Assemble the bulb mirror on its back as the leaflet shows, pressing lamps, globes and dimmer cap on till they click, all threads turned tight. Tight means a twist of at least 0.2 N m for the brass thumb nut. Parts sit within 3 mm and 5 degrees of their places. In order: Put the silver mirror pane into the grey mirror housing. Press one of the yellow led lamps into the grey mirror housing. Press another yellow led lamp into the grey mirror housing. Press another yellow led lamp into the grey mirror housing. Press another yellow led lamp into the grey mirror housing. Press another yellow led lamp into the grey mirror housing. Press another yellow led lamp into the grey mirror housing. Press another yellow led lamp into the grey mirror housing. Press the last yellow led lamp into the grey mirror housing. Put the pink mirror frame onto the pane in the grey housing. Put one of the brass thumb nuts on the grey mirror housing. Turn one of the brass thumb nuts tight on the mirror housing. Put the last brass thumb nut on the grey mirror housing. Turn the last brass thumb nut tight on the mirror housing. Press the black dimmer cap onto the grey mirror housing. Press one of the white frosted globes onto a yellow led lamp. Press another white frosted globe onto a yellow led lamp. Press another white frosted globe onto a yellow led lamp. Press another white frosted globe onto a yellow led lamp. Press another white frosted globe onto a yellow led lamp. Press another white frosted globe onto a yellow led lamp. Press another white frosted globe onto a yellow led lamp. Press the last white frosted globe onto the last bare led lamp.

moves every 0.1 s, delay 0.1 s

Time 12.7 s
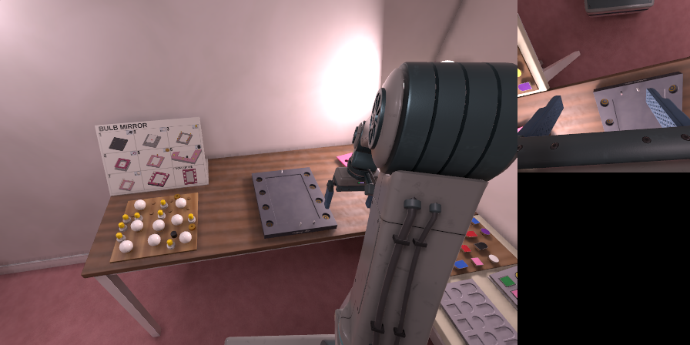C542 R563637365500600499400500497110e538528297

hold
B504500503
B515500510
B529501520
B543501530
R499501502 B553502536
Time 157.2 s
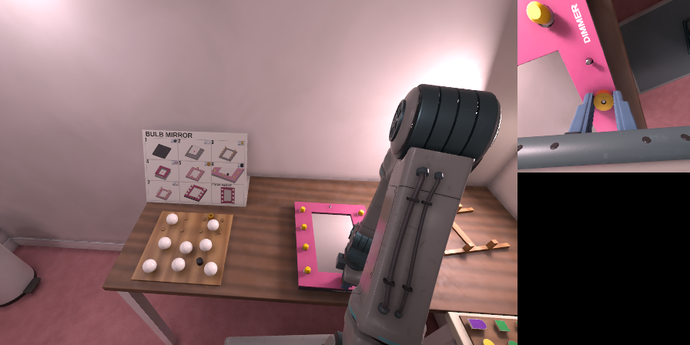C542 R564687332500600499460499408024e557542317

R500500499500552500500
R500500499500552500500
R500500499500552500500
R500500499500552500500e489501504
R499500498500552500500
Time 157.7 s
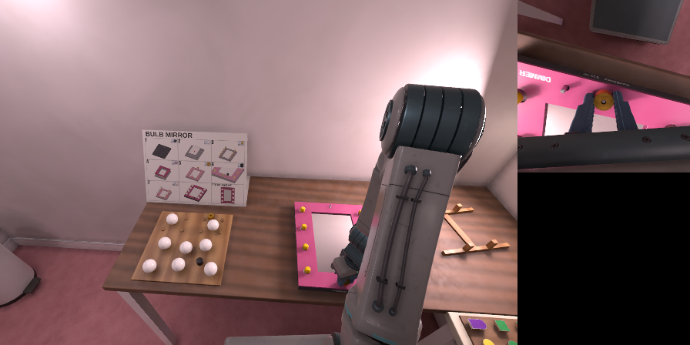C542 R564687332499600499402499482024e554542319

R499500498500552500500
R499500498500552500500
R499500498500552500500
R499500498500551500500e479504509
R499500498500551500500
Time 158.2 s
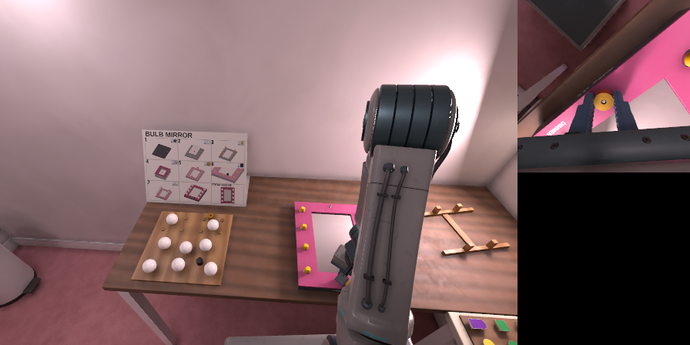C542 R564687332500600500429500571024e547542321

R499500498500552501500
R499500498500553501500
R498500498500553501500
R500500499499553500500
R501500498499553500500
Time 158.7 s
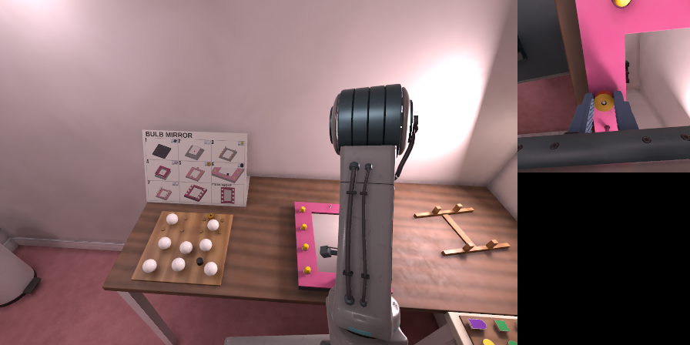C542 R564687332499600500517500599025e537545325

R500500498500552500500
R500500498500553500500e484506505
R499500498499550500500
R499500498499532500500
R499500498
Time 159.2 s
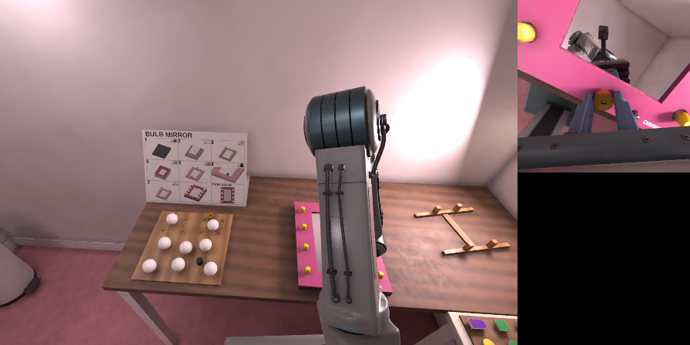C542 R564687332500600500590500544025e529547328

hold
hold
R499500499500514500500
R500500500500526500500
R500500500500520500500
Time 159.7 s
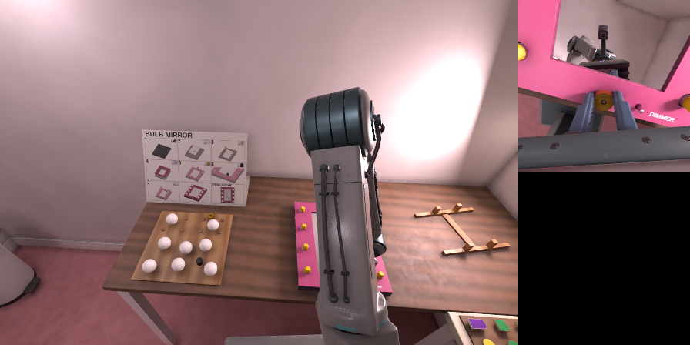C542 R564687332500600500597500526024e528548328

R500500500500508500500
hold
hold
R500500500500502500514
hold
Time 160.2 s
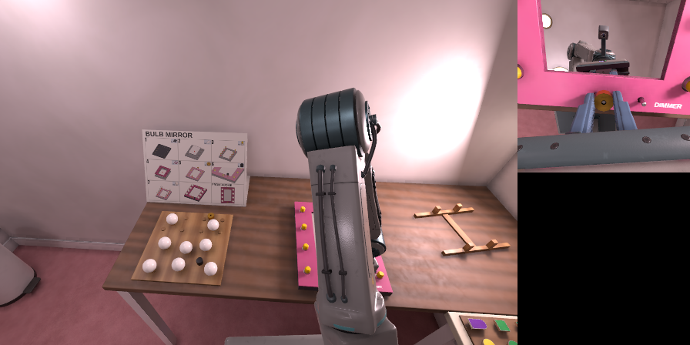C542 R564687332500600500600500510023e527548329

hold
hold
R500498500500500500500
R497484501500498500500
R492471504500494500500
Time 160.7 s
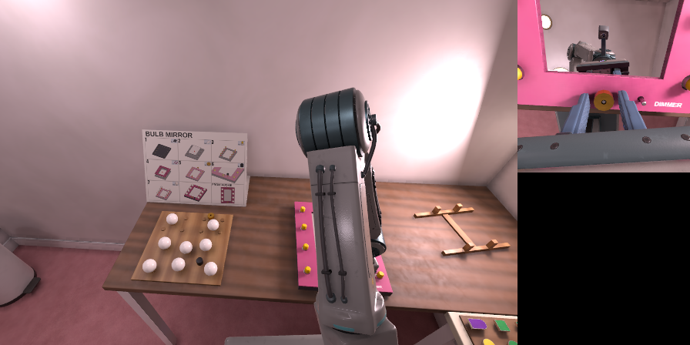C542 R564687332500600500600500508037e527548328

R478476512500483500500
R464491521499471500500
R456499527499464500500
R453500528500462500500
R453500528501462501500
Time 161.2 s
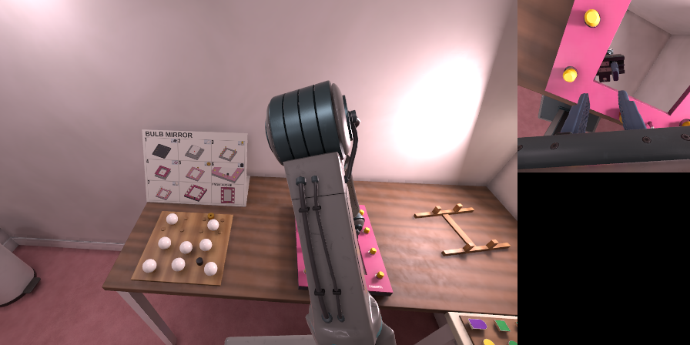C542 R549678341500600499586500551037e515542318

R453500528500462501500
R453500528500462500500
R452500529500462500500
R452500528500462500500
R453500528500462500500
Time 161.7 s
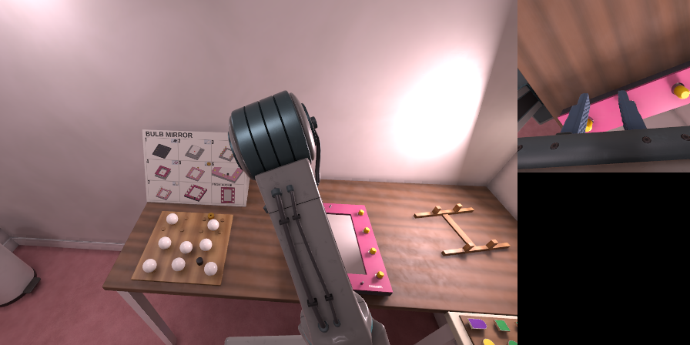C542 R523678357500600499531501595037e503544316

R453500528501462501500e483510502
R453500528501462501500
R453500528500462501500
R453501529500462500500
R453501529501462500500
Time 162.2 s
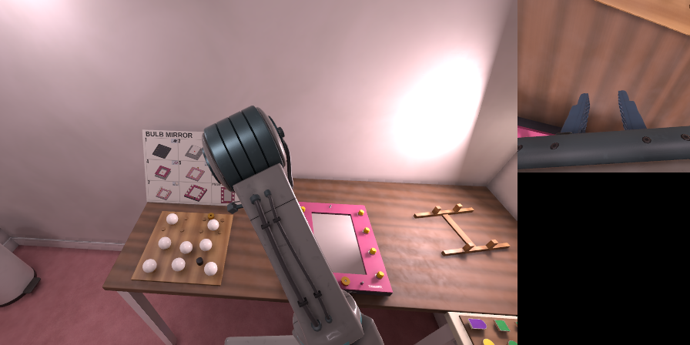C542 R498679372500600499461501592037e494550317

R453501528501462500500
R454501528500462501500
R454501528500462501500
R453501528500462500500
R452501528501462500500
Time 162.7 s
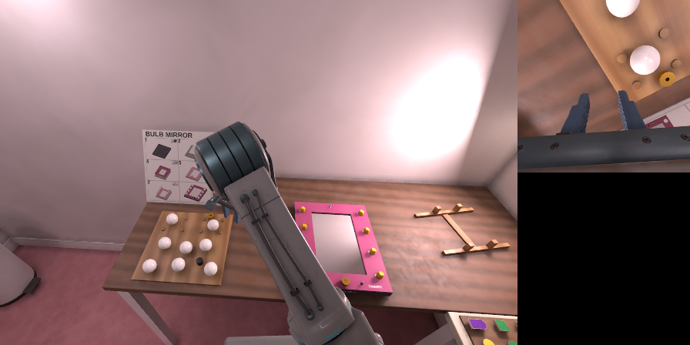C542 R472679387500600499410500543037e489560323

R453501528501462500500
R457501526500465501500
R473501516500478501500
R490501506
hold
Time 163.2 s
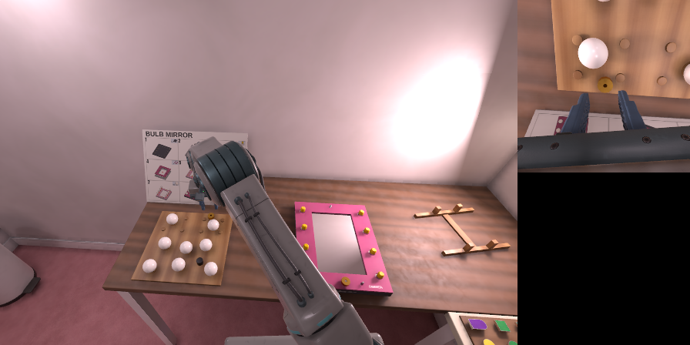C542 R453680399500600499401500489037e485574331

hold
R499516500
R499530499
R499532500
R500521500
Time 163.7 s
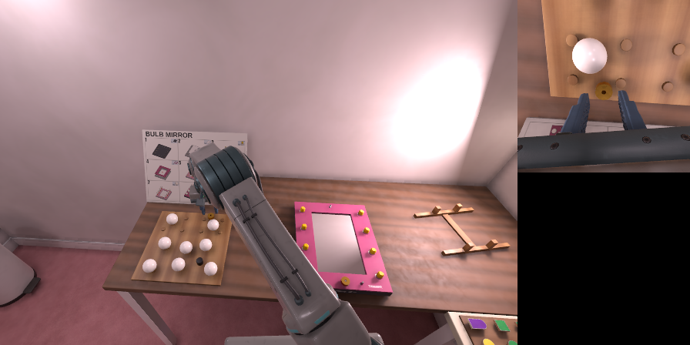C542 R452688399500600499401500490037e484578333

R500511500
R500506500
hold
hold
R501499500500500500463
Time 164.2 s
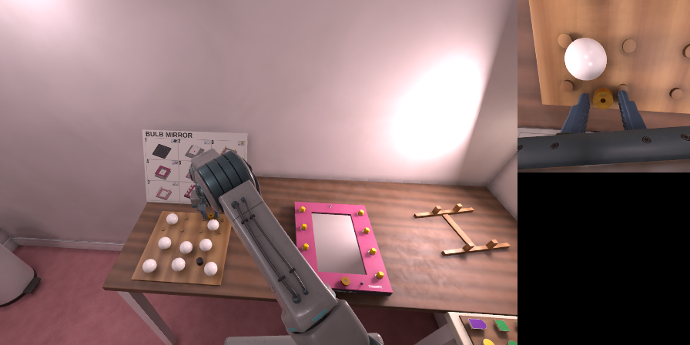C542 R452693399499600499401499490037e483582335

hold
R500500500
hold
R502498500
R511489500
R524480501500501500500
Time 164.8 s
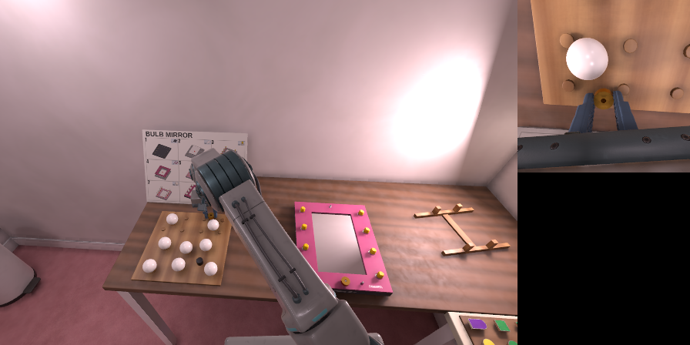C542 R453692399500600499401499490024e483582335

R538482503500502500500
R548490504
R552495504500502499500e521484504
R552495504500502499500e521486503
R552495503500502500500e524487505
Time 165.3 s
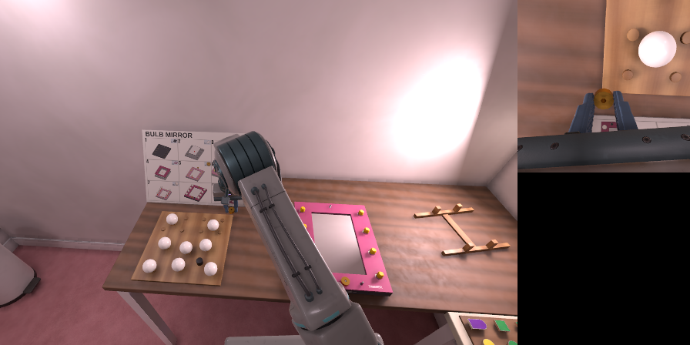C542 R475686400500600500400500493024e493571335

R553495504499503500500
R553494504
R552495504500502500500
R552495504500502500500
R552495503500503499500
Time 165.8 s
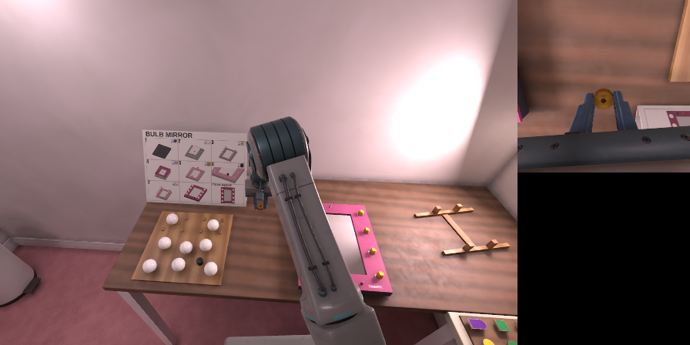C542 R503683403499600499400499497024e507565338

R552495503
R552494504500502500500
R553495504500502500500
R552495504500503500500
R551495503
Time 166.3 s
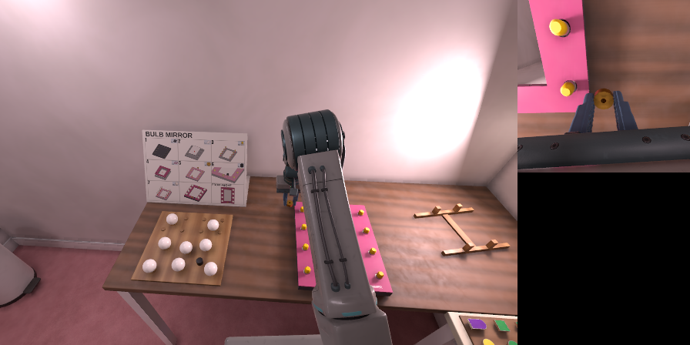C542 R531681404500600499400500501024e522562340

R552495504500502500500
R553495504500502499500
R552495504500502499500
R552495503500503500500
R549495503
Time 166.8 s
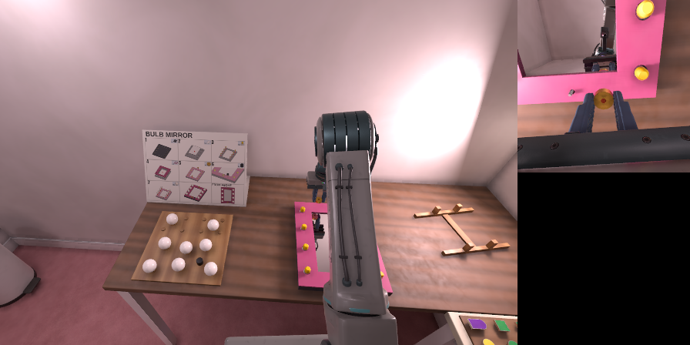C542 R559678407500600499400500505024e538563342

R531497502500501500500
hold
R500499500
hold
hold
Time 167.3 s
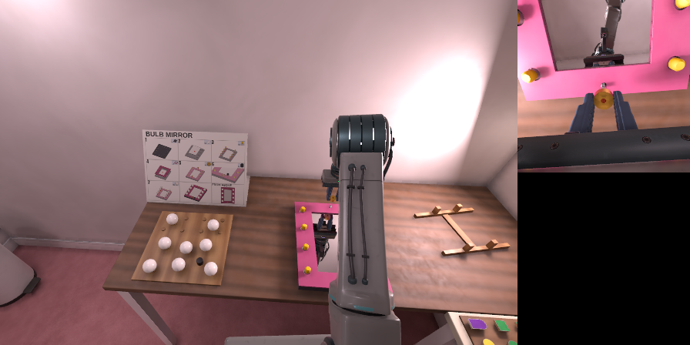C542 R570677407500600499400500507024e545564342

hold
R500509501
R501516501
R501517501
R500511500
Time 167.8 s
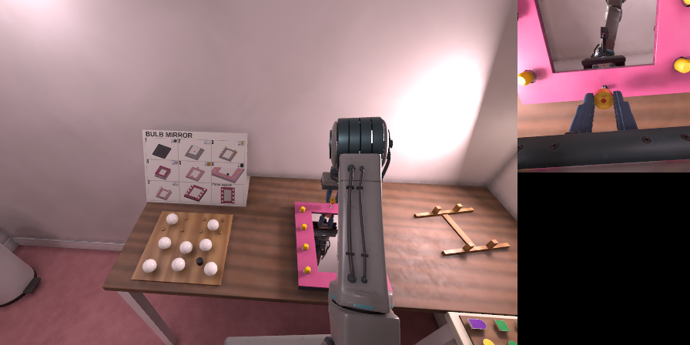C542 R570680407500600499400500507024e546566343

R499509500
R499508500
R500505500
hold
hold
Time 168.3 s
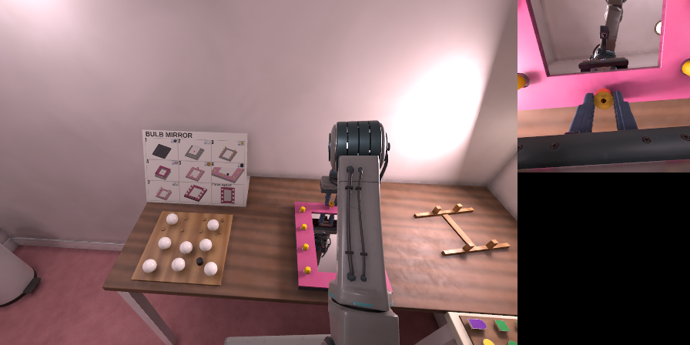C542 R570685408500600499400500507024e546569345

hold
R500503500
R500505500500504500500
R500504500500521500500e490505504
R501501500500540500500
R501501500500549500500
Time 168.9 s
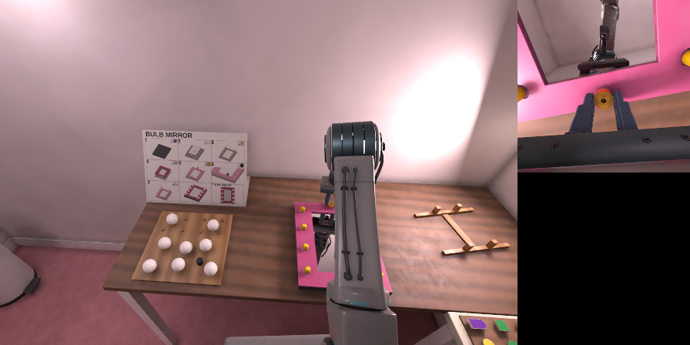C542 R570686408500600499404500528024e544570346

R500501500501551500500
R500501500501551500500
R500500500500551500500
R500500500500551500500
R500500500500551500500
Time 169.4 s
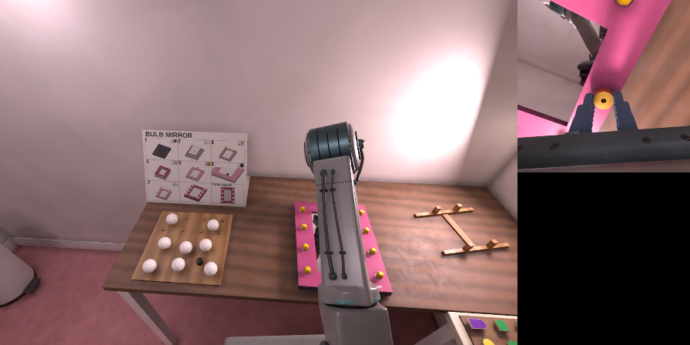C542 R570686407500600499457501590024e536573348

R500500501500551500500
R499500501500551500500
R499500501500551500500
R499500501500551500500e482510503
R499500501500551500500
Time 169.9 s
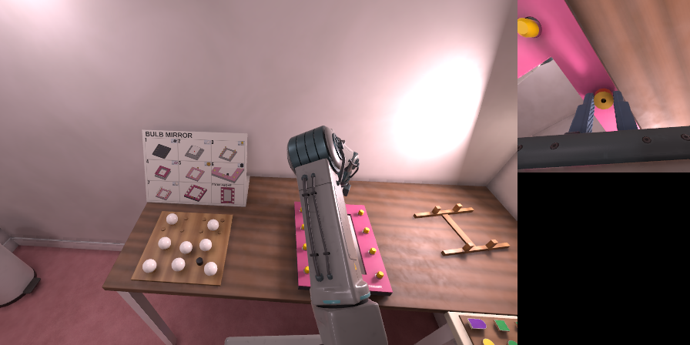C542 R570687407499600499557501582024e528577349

R499500501500551500500
R499500501500550500500
R499500502500550500500
R499500502500551500500
R499500502500548500500
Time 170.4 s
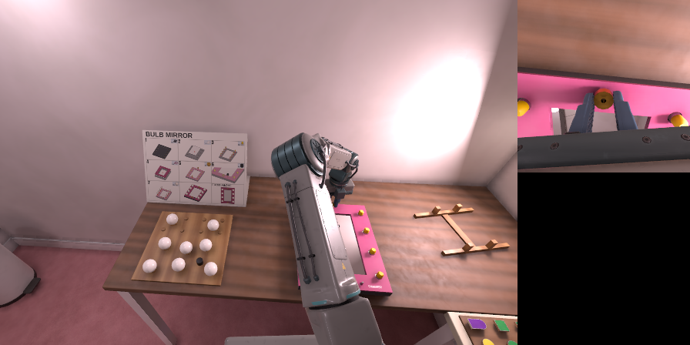C542 R570687407499600499600501502024e521582351

R499500502501530500500e491508501
hold
hold
R500499502500500500500
hold
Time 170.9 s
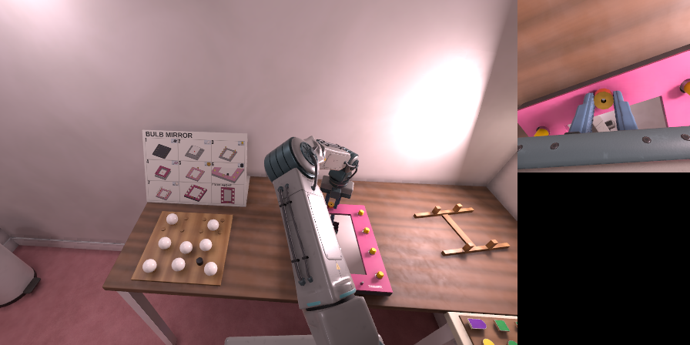C542 R570687407499600499594500466024e517585351

hold
R500500501
R500500500501499500512
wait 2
R501500500
R501500500500496500500
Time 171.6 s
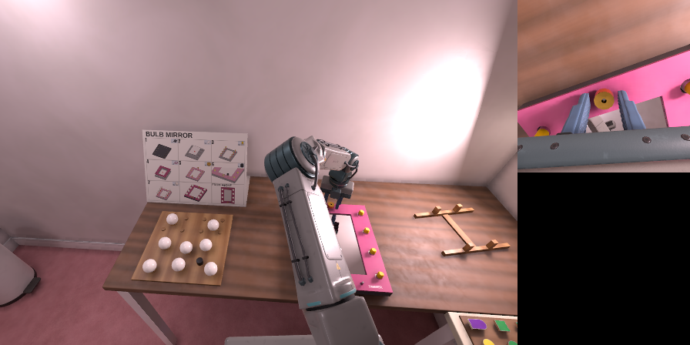C542 R570687407499600500594501466036e517585351

R500500500500477499500
R500500500500456499500
R501500500500446500500
R501500500500444500500
R500500500500444500500
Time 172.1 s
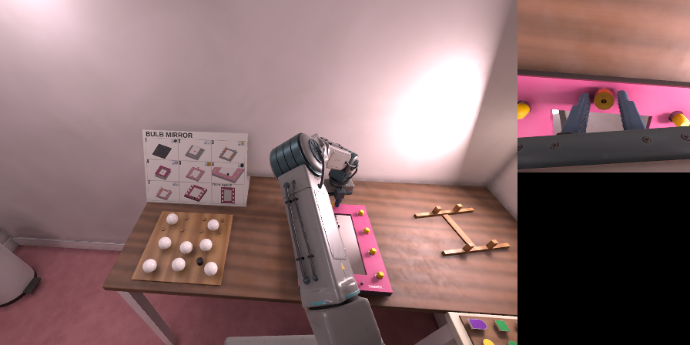C542 R570687407500600499598500519036e521582351

R499500500500444500500
R500500500500444500500e513492498
R501500500500444500500
R500500500500444500500
R500499500500444500500
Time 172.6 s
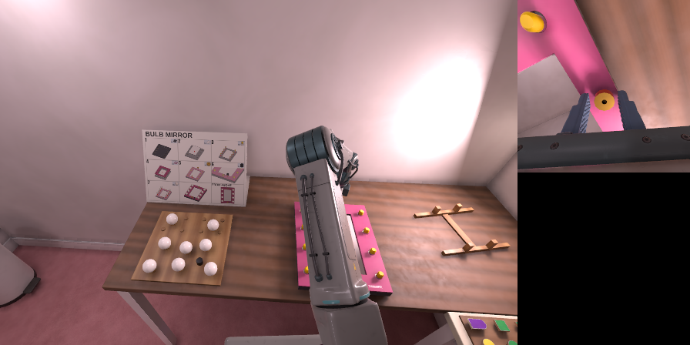C542 R570687407500600500532500595036e528576349

R500499500500444500500
R500500500500444500500
R500500500500445500500
R500500500500445500500
R500500500499444500500
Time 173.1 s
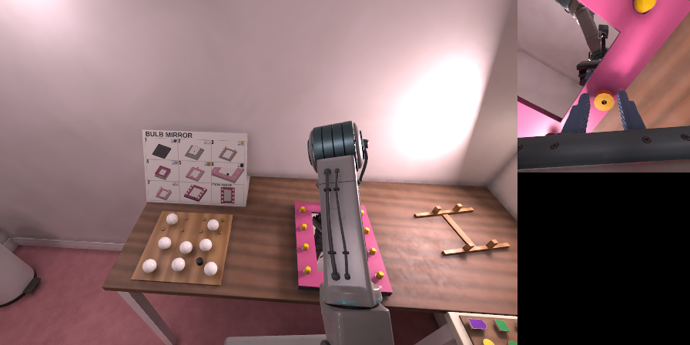C542 R570687407500600500435500576036e538572347

R500500500500444500500
R500500500500444500500
R500500500500444500500e516498497
R500500500500445500500
R500500500500445500500
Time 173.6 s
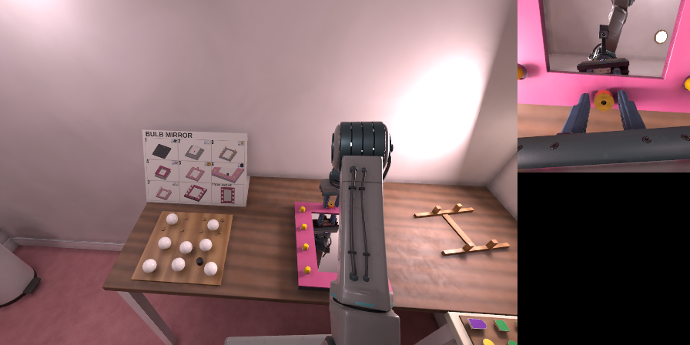C542 R570687407499600500402499482036e548570345

R501500500500444500500
R500500500500444500500
R500500500500444500500
R500500500500444500500
R500500500500445500500
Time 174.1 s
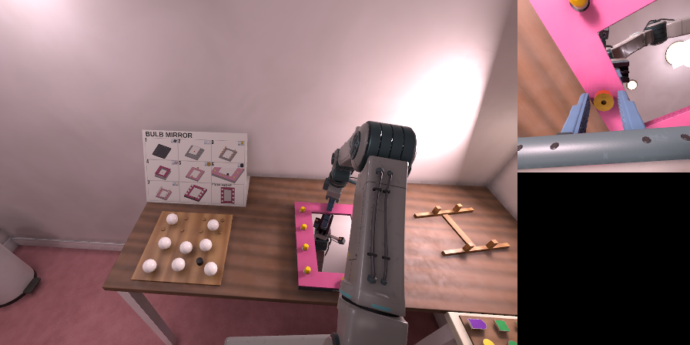C542 R570687407500600499466499406036e559569342

R500501500500445500500
R500501500500444500500
R500500500500444500500
R500500500500444500500
R500500500500448500500e515505496
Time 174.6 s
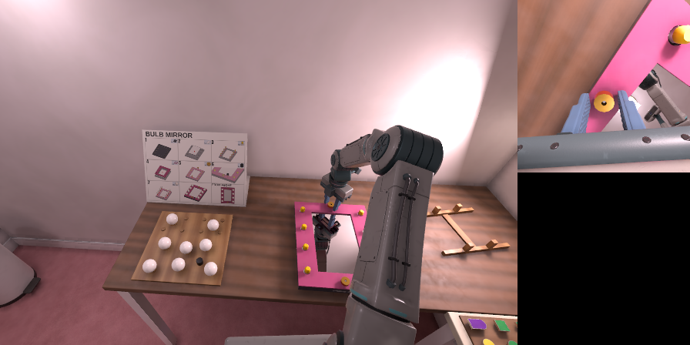C542 R570687407500600500564500423036e569571340

R500500500500468500500
R500500500500489500500
hold
hold
hold
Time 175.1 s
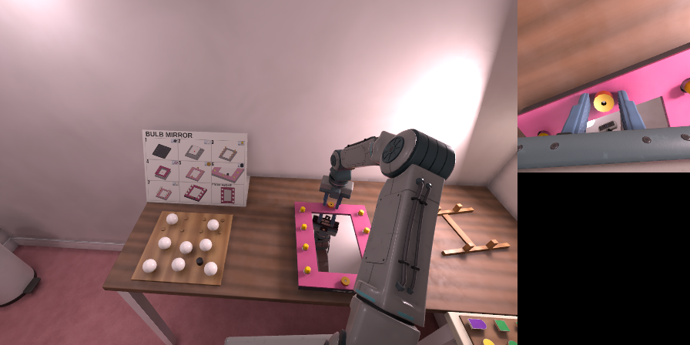C542 R570687407500600500593500463036e573573339

hold
R500499499500500500464
hold
hold
hold
R500499499500504500500
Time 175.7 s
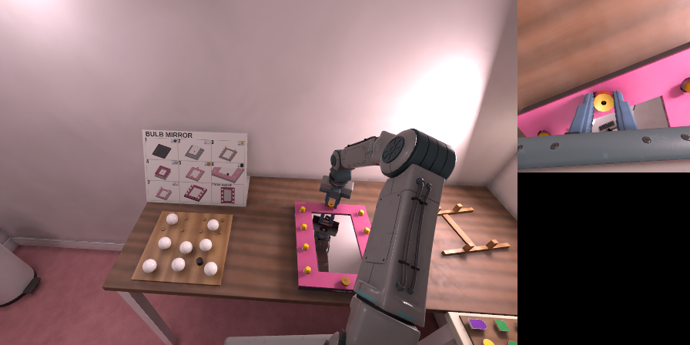C542 R570687407500600500593500463024e573572339

R500499499500523500500
R500499499500543501500
R500499499500554500500
R500499499500557500500
R500499499500557500500
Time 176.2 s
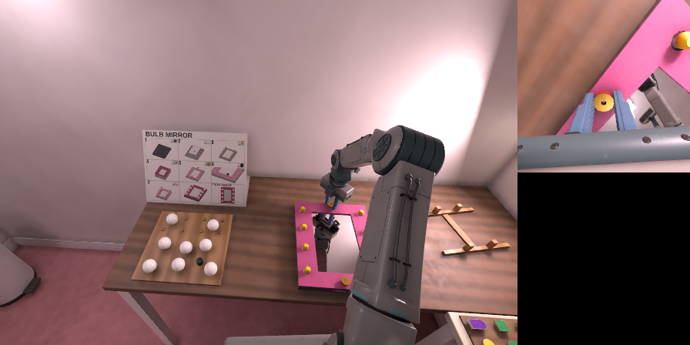C542 R570687407499600500553500415024e568571340

R500499499500556500500
R500499499500556500500
R500499499500556500500
R500499499500556500500e477498505
R500498499500556500500
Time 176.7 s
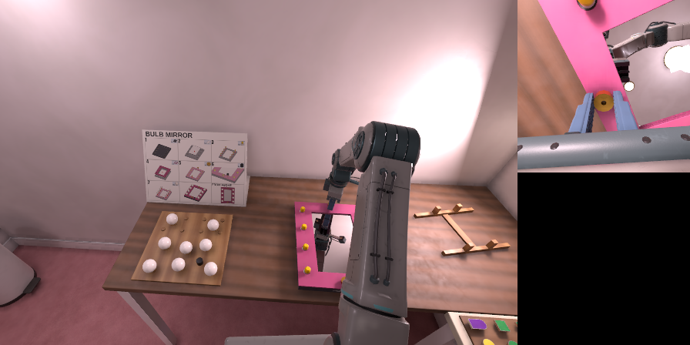C542 R570687407499600500453499412024e559569342

R500498499499556500500
R500498499499557500500
R500498499500557500500
R500498499500556500500
R500498499499556500500
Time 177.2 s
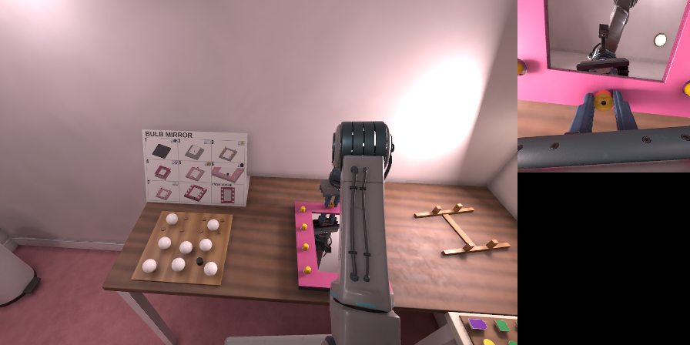C542 R570687407499600500400499496024e548569345

R500498499499556500500
R500498499500556500500
R501498499500556500500
R501498499500556500500
R501498499500556500500
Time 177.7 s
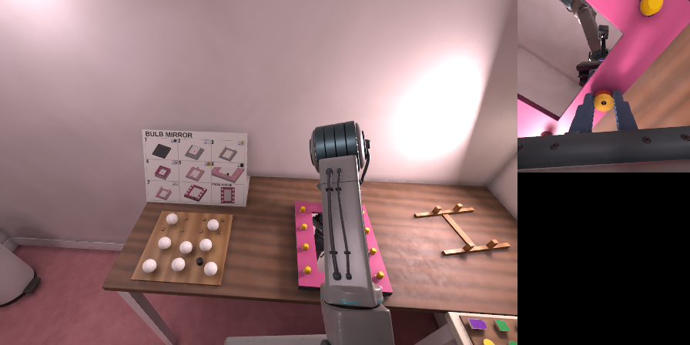C542 R570687407499600500446500584024e538572347

R500498499500556500500e479508504
R500498499500556500500
R501498499500555500500
R501498498500555500500
R501498498499556500500
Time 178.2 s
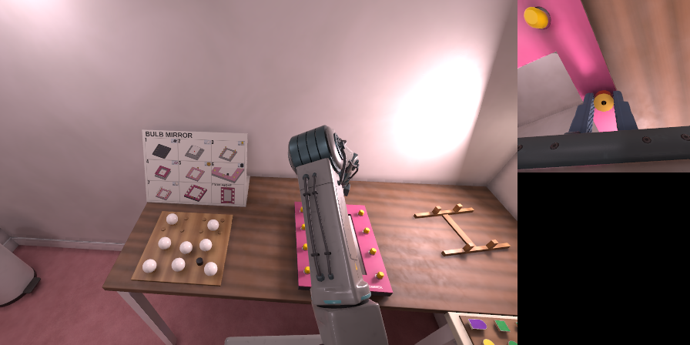C542 R570687407499600500545500589024e528576349

R500498498499556500500
R500498498499556500500
R500498498499556500500e484513503
R500498498500556500500
R500498498500552500512
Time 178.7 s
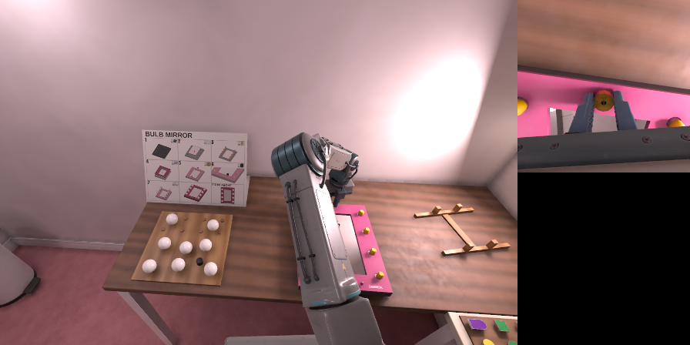C542 R570687407499600500600501506024e521582350

R500498498499533500500
R500498498499512500500
hold
R500500500500496500500
R500500500500477500500
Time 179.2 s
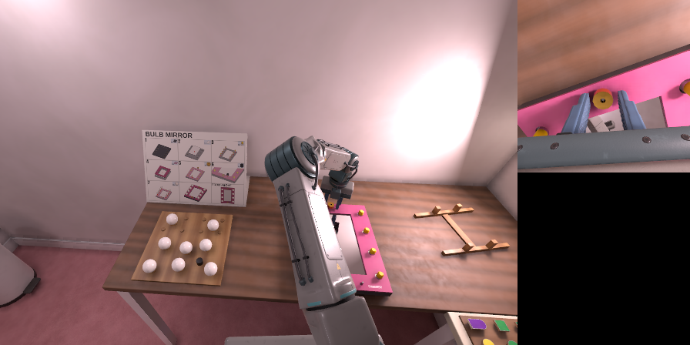C542 R570687406500600499594500467036e517585351

R500500500500456500500e508493499
R501500500500446500500
R500500500500444500500
R500499500500444500500
R500500500500444500500
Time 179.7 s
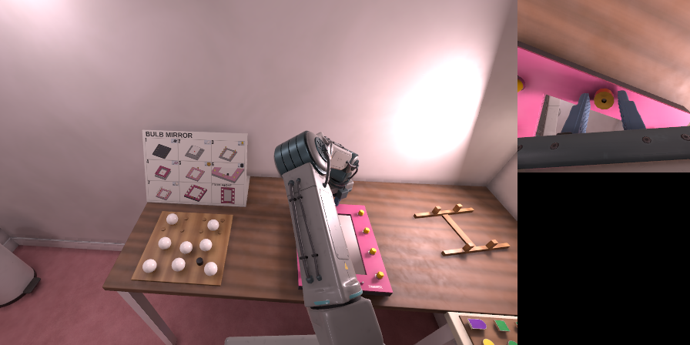C542 R570687407500600499587501549036e522581350

R500500500500444500500
R500500500500444500500
R500499500500444500500e514492497
R500500500500444500500
R500500500500444500500
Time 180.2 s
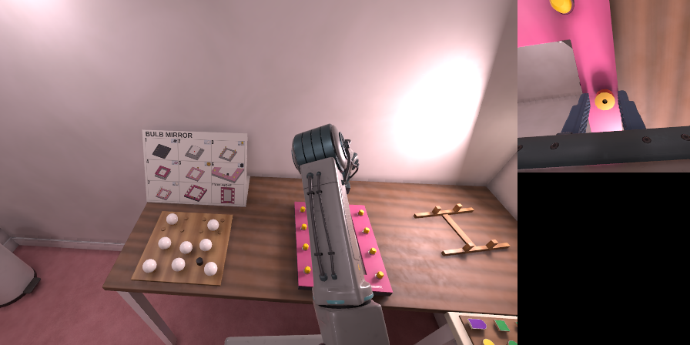C542 R570687407500600499502501600036e530575349

R501500500500444500500
R501499500500445500500
R500499500500445500500
R500500500500444500500
R500500500500444500500
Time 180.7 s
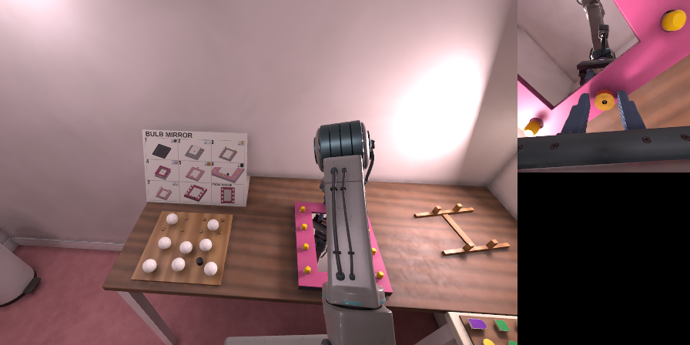C542 R570687407500600500415500552036e540571347

R500500500500444500500
R500500500500444500500
R500500500500445500500e516498497
R500500500500445500500
R500500500500444500500
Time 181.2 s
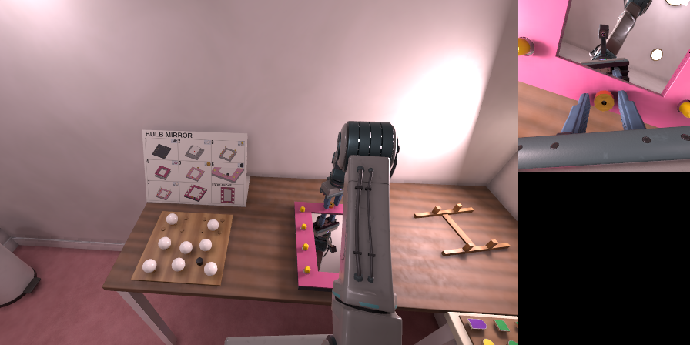C542 R570687407499600500412499453036e550569344

R500500500500444500500
R500500500500444500500
R500500500500444500500
R500500500500445500500
R500500500500445500500
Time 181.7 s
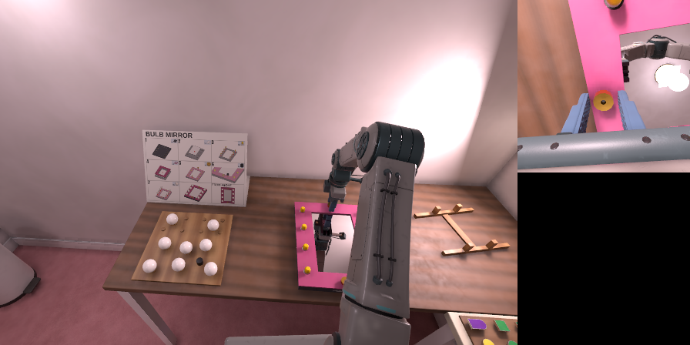C542 R570687407499600499497499400036e561569342

R500500500500444500500
R500501500500444500500
R500501500500444500500
R500500500500448500500
R500500500500468500500
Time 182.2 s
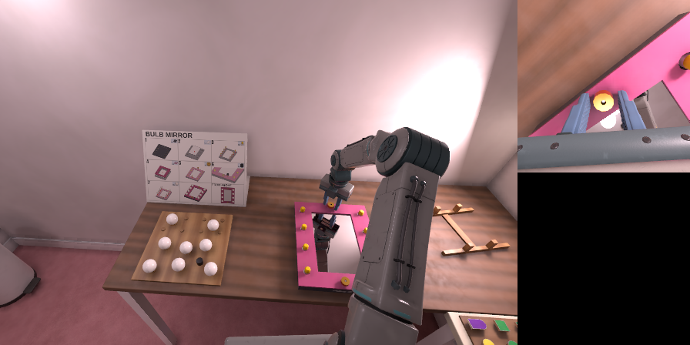C542 R570687407500600499579500438036e571572339

R500500500500489501500
hold
R500500500500500500500
hold
hold
